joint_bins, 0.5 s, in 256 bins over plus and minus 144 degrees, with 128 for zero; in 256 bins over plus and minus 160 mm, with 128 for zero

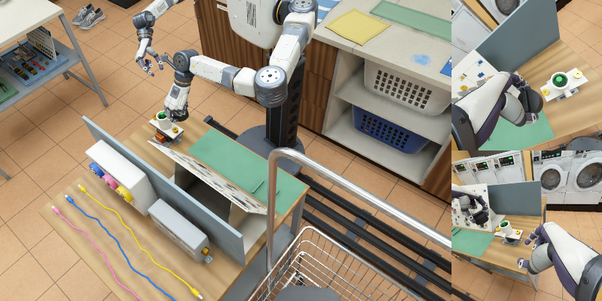R joints 2 62 -9 120 86 -47 30, 461 -217 182, -10 70 -71, 99 14 0, 22, tips 15 21 124, 15 72 125, 7 44 74, -10 41 66, -22 39 60. L joints 85 29 -91 106 58 -84 90, 538 53 182, -17 -8 -98, -97 -16 18, 53, tips 15 -10 124, 24 -77 126, 6 -78 125, -10 -43 56, -22 -41 51. Torso joints 817. Base. Camera 958 924 1146, -35 -50 -79, -75 66 -8

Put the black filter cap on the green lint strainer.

128 128 128 128 128 128 128 57 128 128 128 128 128 128 128 128 128 128 128 128 128 128 128 127 118 129 119 130 114 154 100 128 128 128 128 128 128 128 128 128 128 128 128 128 128 128 129 128 128 128
